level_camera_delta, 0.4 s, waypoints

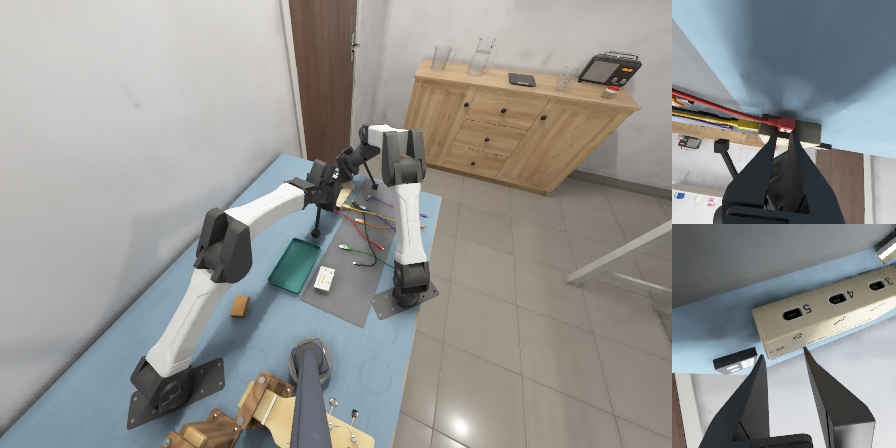R 18 606 706, -78 62 3, -22 -23 -95, 42. L -14 614 566, 35 69 63, -88 1 48, 14. Camera 637, 0 78 62, 100 0 0

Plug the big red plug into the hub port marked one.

R495500494498499500500 L496498496497500502490
